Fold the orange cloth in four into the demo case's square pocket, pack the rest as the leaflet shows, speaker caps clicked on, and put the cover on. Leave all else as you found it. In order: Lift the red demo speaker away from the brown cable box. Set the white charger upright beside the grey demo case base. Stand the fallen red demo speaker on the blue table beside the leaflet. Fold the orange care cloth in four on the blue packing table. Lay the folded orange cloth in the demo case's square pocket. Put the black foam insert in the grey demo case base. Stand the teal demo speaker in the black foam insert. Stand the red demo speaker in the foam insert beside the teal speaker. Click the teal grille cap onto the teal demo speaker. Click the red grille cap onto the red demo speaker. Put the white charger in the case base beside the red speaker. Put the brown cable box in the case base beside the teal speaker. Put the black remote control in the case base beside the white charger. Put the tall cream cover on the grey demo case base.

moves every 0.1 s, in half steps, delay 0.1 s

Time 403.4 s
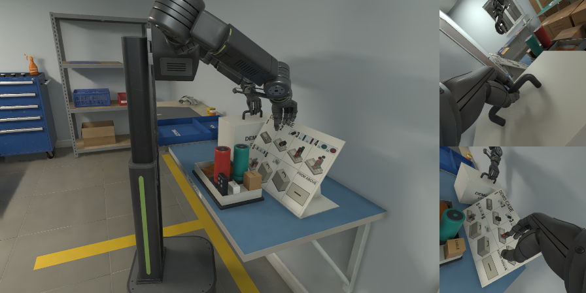C521 R547561456509598518546480586033t513517605i518562606m503562605r489562602l477563592e474488403 L544586594506596471479530593000t514461602i518454605m503464602r490463601l477457592e479517656

L498484500
L496474499
L496460501
L496456501
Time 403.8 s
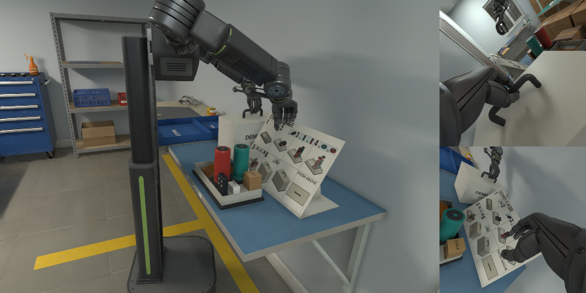C521 R548561457509598518546480586033t513517605i518562606m503562605r489562602l477563592e474488403 L544584594506596471479530593000t514461602i518454605m503464602r490463601l477457592e479516656

L498454500t502471481i498522488m501504497
L498464500t503468478i498524487m501505497r501502499
L498476500t503467476i498525486r501503499l502503499
Lt503467476i498526485m501505497
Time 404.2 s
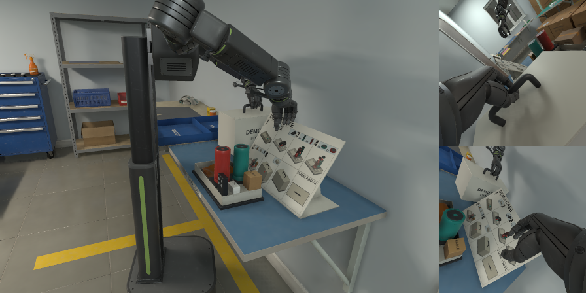C521 R547561456509598518546480586033t513517605i518562606m503562605r489562602l477563592e474488403 L544577594506596471479529593000t514461602i517454605m503464602r491463601l477458591e477513657

L498494500r500502499
Ll502503499
hold
hold
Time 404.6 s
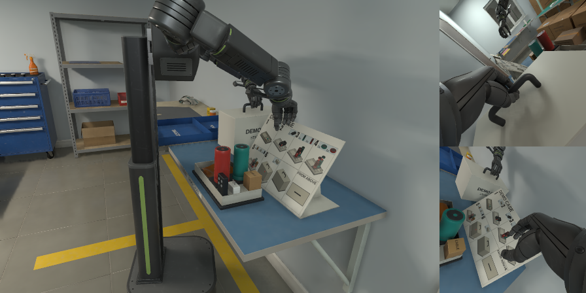C521 R547561457509598518546480586033t513517605i518562606m503562605r489562602l477563592e474488403 L544577594506596471479530593000t514461602i518454605m504464602r490464601l477458592e477513657

hold
L496498501
hold
L496498499
hold
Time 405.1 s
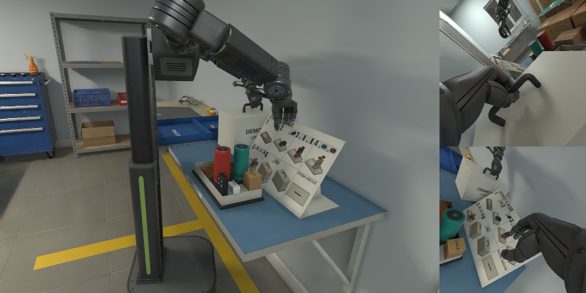C521 R547561456509598518546480586033t513517605i518562606m503562605r489562602l477563592e474488403 L544578594506596471479530593000t514461602i518454605m504464602r490464601l477458592e477513657

hold
L498496500
hold
B497499500
Lt502468477l502504498 B490497500
